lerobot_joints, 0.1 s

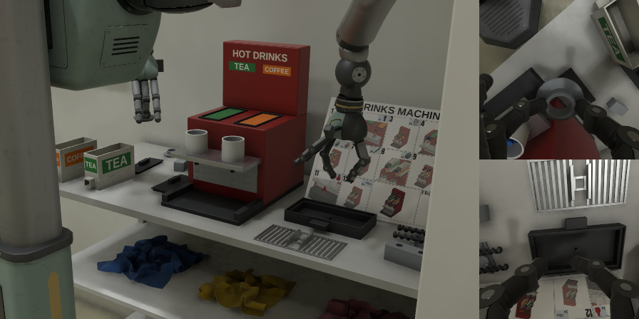R joints 98 48 -125 95 -60 5 43, 523 -318 150, -2 3 -100, -6 100 3, 25, tips 0 -22 145, 23 103 129, 0 21 146, -23 103 129. L joints 107 44 -118 125 -70 1 41, 422 206 238, 1 0 -100, 61 79 0, 28, tips 0 26 145, 23 -78 145, 0 -20 145, -23 -81 144. Torso joints 843. Base. Camera -630 -861 576, 77 56 -30, 59 -81 2
{"right_j1.pos": 98.4, "right_j2.pos": 47.6, "right_j3.pos": -125.2, "right_j4.pos": 94.9, "right_j5.pos": -59.8, "right_j6.pos": 5.1, "right_j7.pos": 42.9, "right_grip.pos": 20, "right_thumb_x.pos": 0.0, "right_thumb_y.pos": -22.2, "right_thumb_z.pos": 144.8, "right_index_x.pos": 23.0, "right_index_y.pos": 102.5, "right_index_z.pos": 129.2, "right_middle_x.pos": 0.0, "right_middle_y.pos": 20.6, "right_middle_z.pos": 146.5, "right_ring_x.pos": -23.0, "right_ring_y.pos": 102.5, "right_ring_z.pos": 129.2, "left_j1.pos": 107.4, "left_j2.pos": 44.0, "left_j3.pos": -117.9, "left_j4.pos": 125.4, "left_j5.pos": -70.1, "left_j6.pos": 0.9, "left_j7.pos": 41.1, "left_grip.pos": 22, "left_thumb_x.pos": 0.0, "left_thumb_y.pos": 26.0, "left_thumb_z.pos": 144.9, "left_index_x.pos": 23.0, "left_index_y.pos": -77.6, "left_index_z.pos": 144.9, "left_middle_x.pos": 0.0, "left_middle_y.pos": -19.9, "left_middle_z.pos": 144.9, "left_ring_x.pos": -23.0, "left_ring_y.pos": -81.3, "left_ring_z.pos": 143.9, "t1.pos": 842.5, "forward.pos": 0.0, "left.pos": 0.0, "turn_left.pos": 0.0}

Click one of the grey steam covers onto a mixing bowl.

{"right_j1.pos": 98.4, "right_j2.pos": 47.5, "right_j3.pos": -125.2, "right_j4.pos": 94.8, "right_j5.pos": -59.8, "right_j6.pos": 5.2, "right_j7.pos": 42.8, "right_grip.pos": 20, "right_thumb_x.pos": 0.0, "right_thumb_y.pos": -22.3, "right_thumb_z.pos": 144.9, "right_index_x.pos": 23.0, "right_index_y.pos": 102.6, "right_index_z.pos": 129.1, "right_middle_x.pos": 0.0, "right_middle_y.pos": 20.7, "right_middle_z.pos": 146.0, "right_ring_x.pos": -23.0, "right_ring_y.pos": 102.6, "right_ring_z.pos": 129.1, "left_j1.pos": 106.5, "left_j2.pos": 33.4, "left_j3.pos": -114.3, "left_j4.pos": 121.8, "left_j5.pos": -70.3, "left_j6.pos": 3.9, "left_j7.pos": 45.8, "left_grip.pos": 11, "left_thumb_x.pos": 0.0, "left_thumb_y.pos": 3.0, "left_thumb_z.pos": 135.9, "left_index_x.pos": 23.0, "left_index_y.pos": -77.3, "left_index_z.pos": 145.0, "left_middle_x.pos": 0.0, "left_middle_y.pos": 7.7, "left_middle_z.pos": 132.9, "left_ring_x.pos": -23.0, "left_ring_y.pos": -80.0, "left_ring_z.pos": 144.4, "t1.pos": 841.4, "forward.pos": -0.1, "left.pos": 0.1, "turn_left.pos": 0.0}
